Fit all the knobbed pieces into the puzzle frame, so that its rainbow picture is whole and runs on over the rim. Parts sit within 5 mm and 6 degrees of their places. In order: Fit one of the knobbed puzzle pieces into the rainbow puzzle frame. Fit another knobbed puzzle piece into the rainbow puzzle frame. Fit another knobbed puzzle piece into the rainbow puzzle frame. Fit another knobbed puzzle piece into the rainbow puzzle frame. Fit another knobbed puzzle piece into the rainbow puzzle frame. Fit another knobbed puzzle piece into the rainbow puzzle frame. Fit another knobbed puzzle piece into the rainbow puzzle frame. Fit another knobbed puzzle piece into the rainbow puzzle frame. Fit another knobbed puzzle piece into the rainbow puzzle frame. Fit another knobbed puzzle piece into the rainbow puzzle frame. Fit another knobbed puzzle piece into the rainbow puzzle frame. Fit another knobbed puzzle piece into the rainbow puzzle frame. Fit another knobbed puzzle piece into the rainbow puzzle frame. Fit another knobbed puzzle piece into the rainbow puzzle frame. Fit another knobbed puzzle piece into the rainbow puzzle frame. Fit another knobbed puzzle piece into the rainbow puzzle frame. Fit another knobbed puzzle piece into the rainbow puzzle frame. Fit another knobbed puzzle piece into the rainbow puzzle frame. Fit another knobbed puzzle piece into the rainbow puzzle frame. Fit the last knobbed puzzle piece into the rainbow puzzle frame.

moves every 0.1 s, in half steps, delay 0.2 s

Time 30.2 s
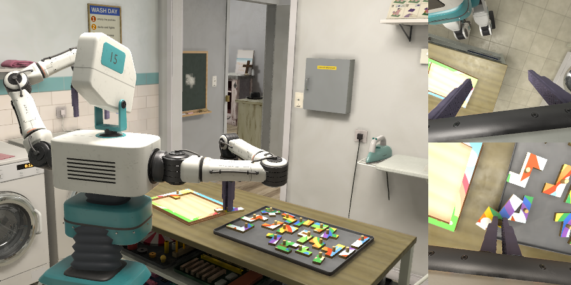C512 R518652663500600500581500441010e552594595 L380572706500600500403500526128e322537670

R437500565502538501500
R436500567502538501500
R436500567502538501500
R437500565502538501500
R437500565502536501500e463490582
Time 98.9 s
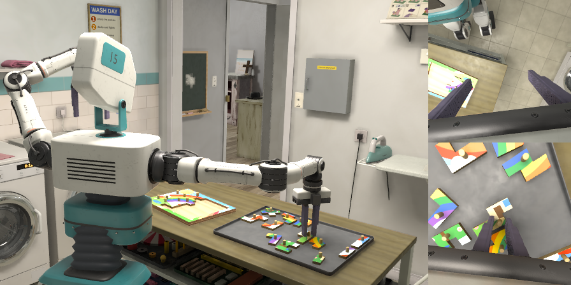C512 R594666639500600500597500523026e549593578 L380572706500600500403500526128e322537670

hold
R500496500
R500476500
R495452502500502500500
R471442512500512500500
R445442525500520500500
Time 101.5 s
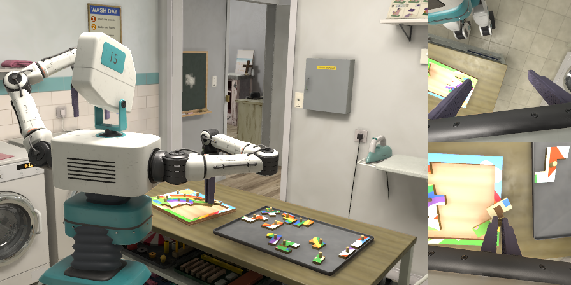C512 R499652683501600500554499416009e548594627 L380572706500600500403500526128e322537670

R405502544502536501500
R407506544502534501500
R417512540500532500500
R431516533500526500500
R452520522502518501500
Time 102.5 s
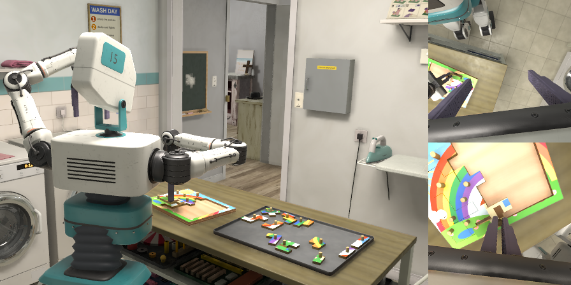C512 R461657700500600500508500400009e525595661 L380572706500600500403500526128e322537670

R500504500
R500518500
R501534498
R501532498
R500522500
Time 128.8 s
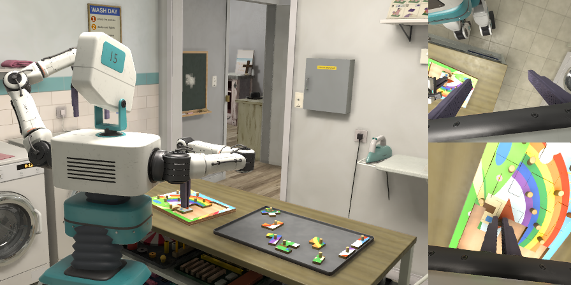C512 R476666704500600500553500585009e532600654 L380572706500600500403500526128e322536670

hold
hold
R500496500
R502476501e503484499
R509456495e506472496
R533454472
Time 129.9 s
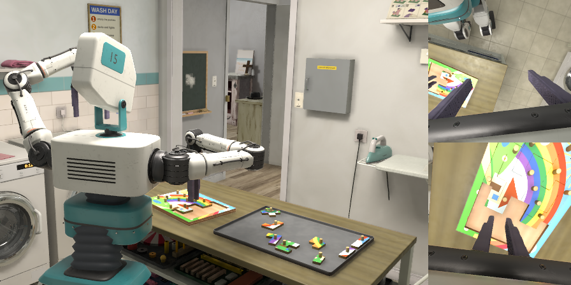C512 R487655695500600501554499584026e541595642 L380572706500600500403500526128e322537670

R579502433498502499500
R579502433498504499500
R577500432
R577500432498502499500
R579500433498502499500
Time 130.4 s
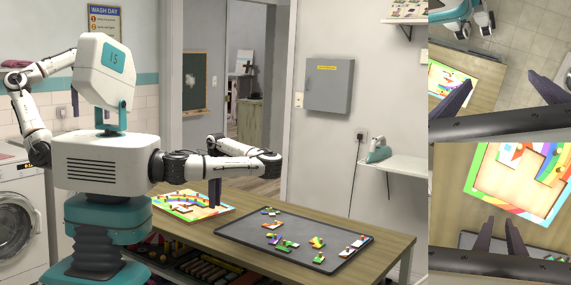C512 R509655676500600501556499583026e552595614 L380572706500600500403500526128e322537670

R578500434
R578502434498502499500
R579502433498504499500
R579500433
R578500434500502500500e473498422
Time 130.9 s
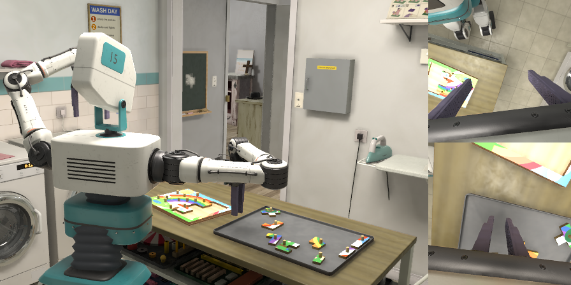C512 R531655657500600500557500582026e551594585 L380572706500600500403500526128e322537670

R578504434500502500500e472502430
R576508434498502499500e472502441
R570512440499502497500
R559516450499502497500
R541520467
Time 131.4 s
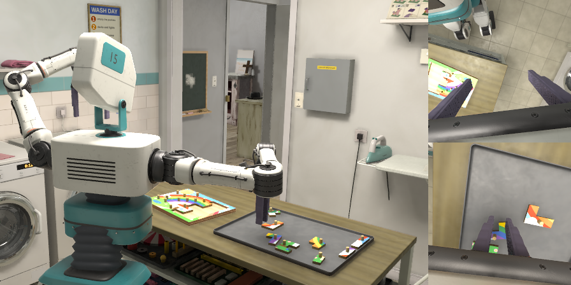C512 R552656639499600500559500581026e543593564 L380572706500600500403500526128e322537670

R523524481
R510516491
hold
hold
hold
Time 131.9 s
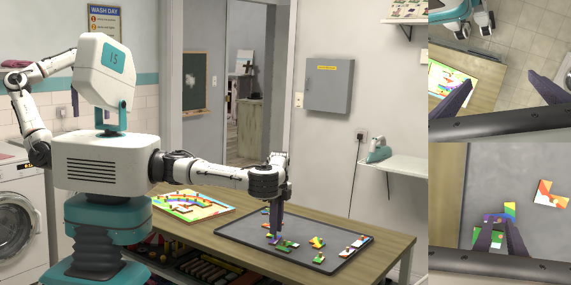C512 R562661631500600500560500580026e540592559 L380572706500600500403500526128e322537670

R500516500
R500530500
R500528500
R500516500
hold
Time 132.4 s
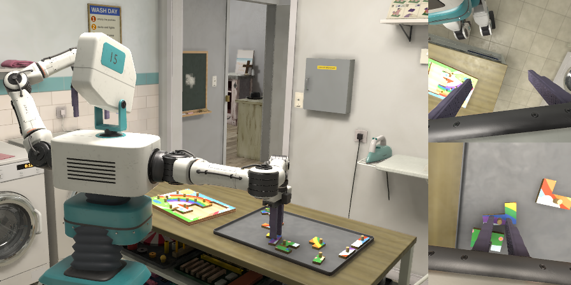C512 R562665630500600500560500580026e540592559 L380572706500600500403500526128e322537670

hold
R500500500500502500474
hold
hold
hold
hold
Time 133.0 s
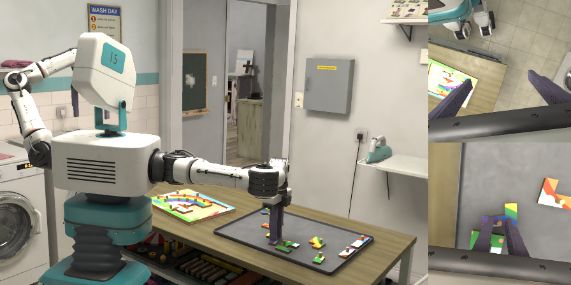C512 R562667630500600500561500580020e540591559 L380572706500600500403500526128e322537670

hold
R500496500
R500474500
R497450503e500506500
R484440517500512500500e507510509
R469442533499526502500
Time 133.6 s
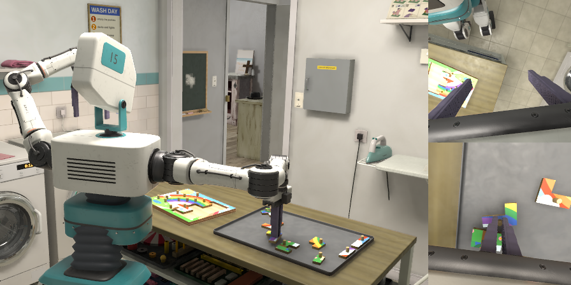C512 R562663630500600500561500580010e540591559 L380572706500600500403500526128e322537670

R458462546499532502500
R454482550500536500500
R454494550500538500500
R454500550500538500500
R453500552502538501500
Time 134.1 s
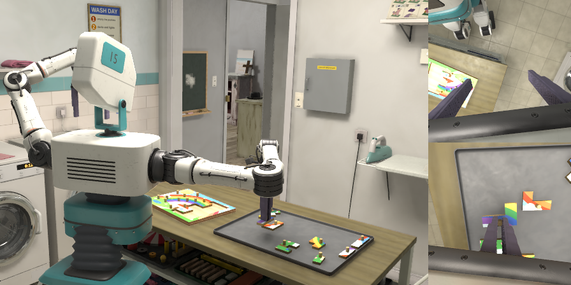C512 R552652641500600500579500561010e544593566 L379572706500600500403500526128e322537670

R453500552502536501500
R452500550502536501500
R454500550500538500500
R454500550500538500500
R454500550502538501500
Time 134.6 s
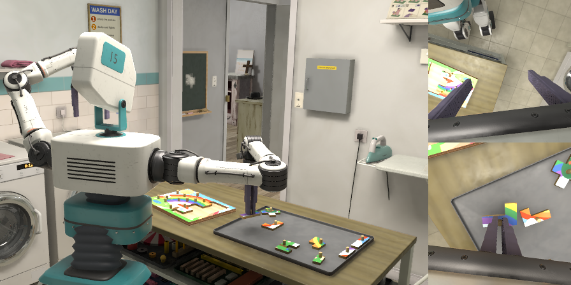C512 R539652655500600500596500529010e550593580 L380572706500600500403500526128e322537670

R454500550502538501500
R454500550500538500500
R454500550500538500500
R453500552502538501500
R451500552502538501500e497498566
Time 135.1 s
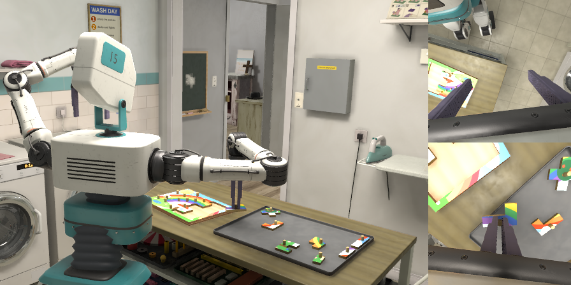C512 R526652669500600500600500494010e553594598 L380572706500600500403500526128e322537670

R454500550502538501500e495496567
R454500550500538500500e492496568
R454500550500536500500
R454500550502536501500
R454500550502538501500
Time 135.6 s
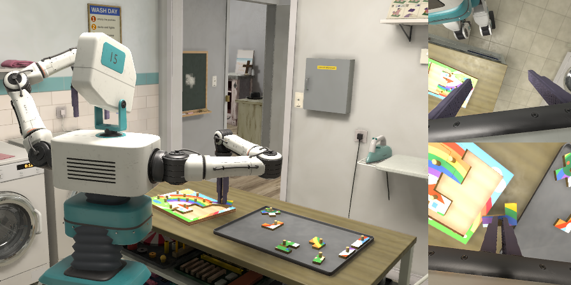C512 R513652683500600500591500459010e551594617 L380572706500600500403500526128e322537670

R454500550500538500500
R452500550500538500500
R452502550502538501500
R454504550502536501500
R460510546500532500500
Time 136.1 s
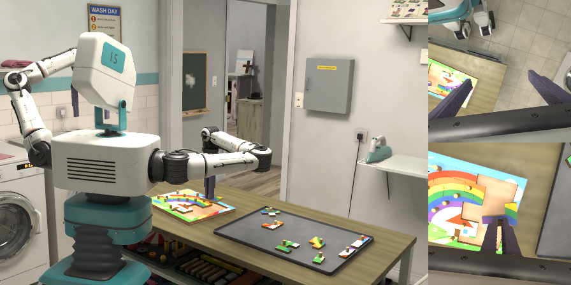C512 R500652697500600500571500429010e545594635 L380572706500600500403500526128e322537670

R465516540500528500500
R474522526502520501500
R485524516502512501500
R494516509
R499504504500502500500
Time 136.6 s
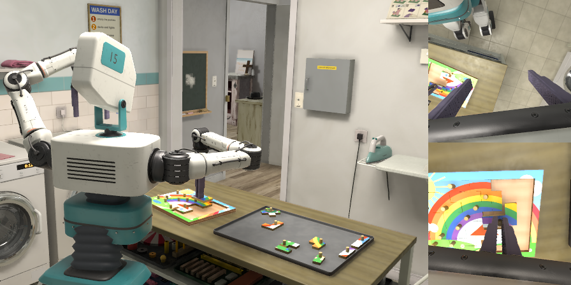C512 R491656707500600500550500414010e537596648 L379572706500600500403500526128e322537670

R500500500
hold
R499502497
R499518497500502500500
R498532495
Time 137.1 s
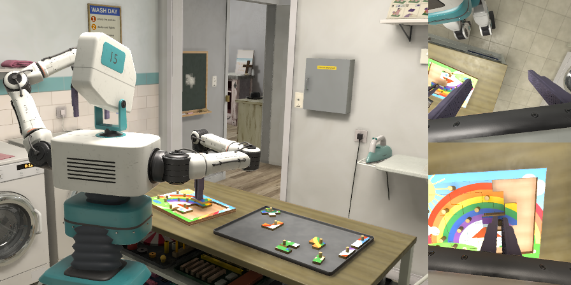C512 R490658708500600500549500413010e536597649 L380572706500600500403500526128e322537670

R499532497
R500522500
R499516502
R499514502
hold
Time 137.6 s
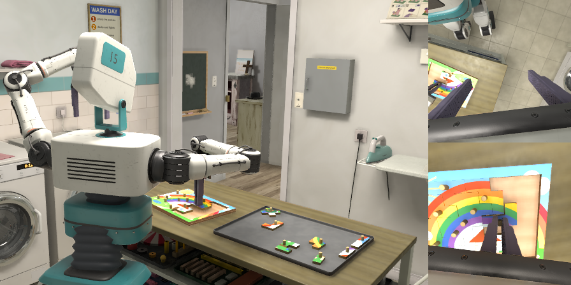C512 R490664707500600500548500412010e537600648 L380572706500600500403500526128e322537670

hold
hold
R501500503500500500516
hold
R500500500
hold
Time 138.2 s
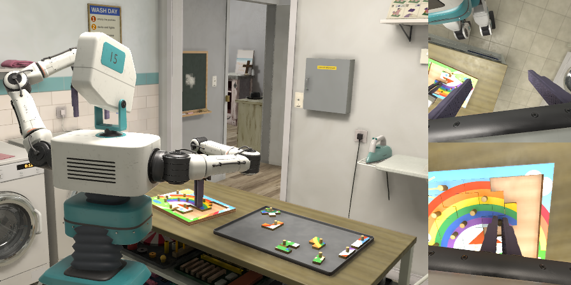C512 R490666708500600500548500412010e536600649 L380572706500600500403500526128e322537670

hold
hold
R500488500
R503464499
R521450485500492500500
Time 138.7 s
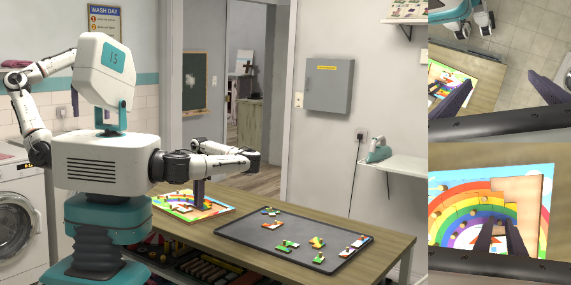C512 R490666708500600500548500412026e536600649 L380572706500600500403500526128e322537670

R551456458500480500500e535476451
R575470442500474500500e547480426
R584484435500472500500
R584494435498470499500
R584500435498468499500
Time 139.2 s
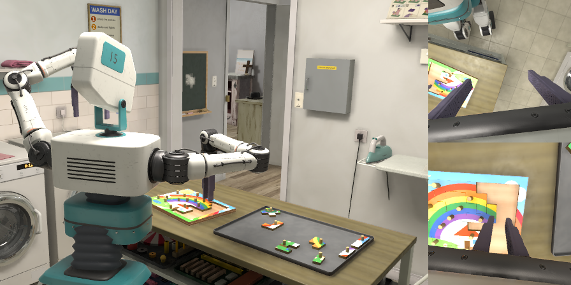C512 R502655698500600501561501420026e543595639 L380572706500600500403500526128e322537670

R584502435500468500500
R584500435500470500500
R584500435498470499500
R584502435498468499500
R584502435498468499500
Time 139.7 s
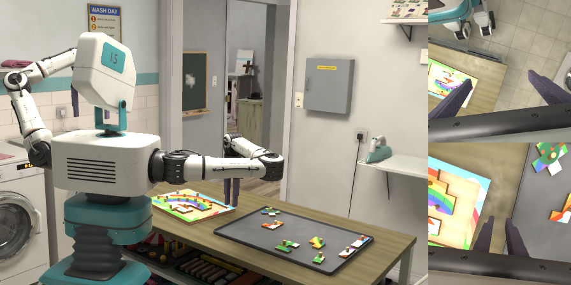C512 R526655680500600501581501442026e552595612 L380572706500600500403500526128e322537670

R584500435498470499500
R583500434500470500500
R584500435500468500500
R584500435499468497500
R584500437499470497500
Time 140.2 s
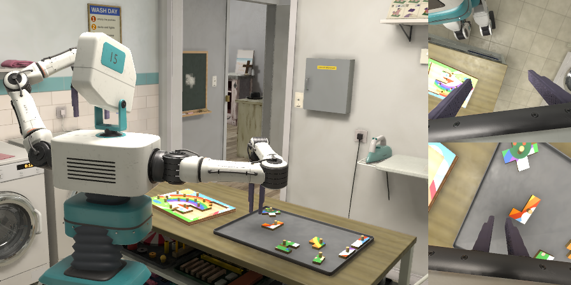C512 R549655662499600500595501468026e552594589 L380572706500600500403500526128e322537670

R584500437500470500500
R584500435500468500500e489502459
R584502435499468497500
R584502435499468497500
R584500435500468500500
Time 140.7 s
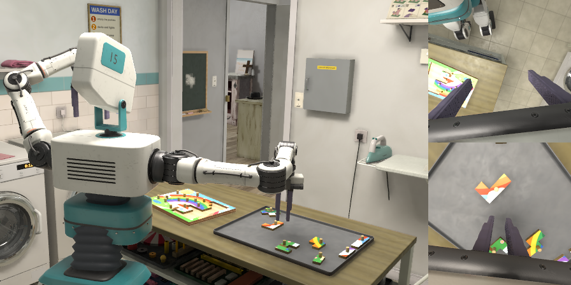C512 R573655644499600500600501497026e548593574 L379572706500600500403500526128e322537670

R584500435500468500500
R584500435499468497500
R584500435499468497500
R584502435500470500500
R586504437500470500500
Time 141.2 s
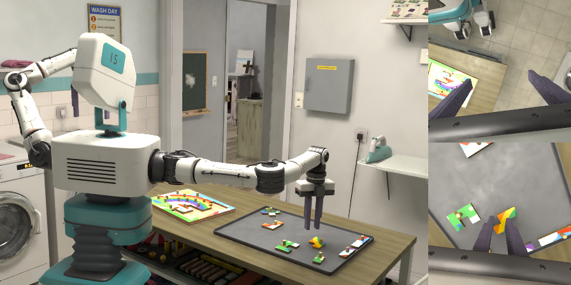C512 R596655626500600500596500526026e546592570 L380572706500600500403500526128e322537670

R580508441499470497500
R570514449499472497500
R555520460499480497500
R536524476499488497500
R518520488499492497500
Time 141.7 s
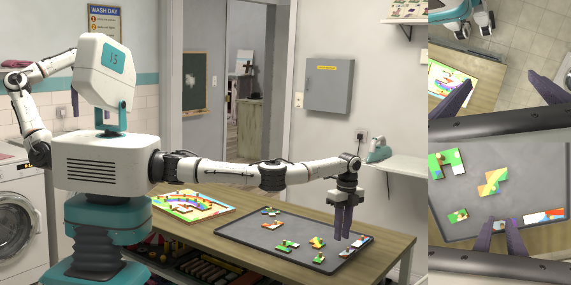C512 R617658610499600501586501550026e549593577 L380572706500600500403500526128e322537670

R506510496
R503502499
hold
hold
R500516500
R500532500
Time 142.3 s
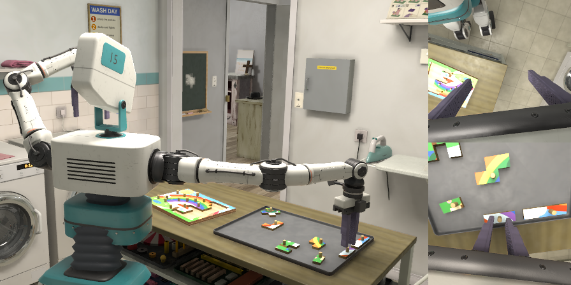C512 R621661607500600500584500555026e550593581 L380572706500600500403500526128e322537670

R503528499
R502516501
hold
hold
R500500500
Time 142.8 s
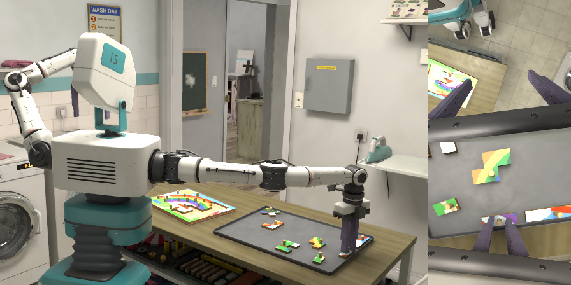C512 R621667607500600500584500555026e550594582 L380572706500600500403500526128e322537670

R500500500500500500474
hold
hold
hold
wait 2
R500486500
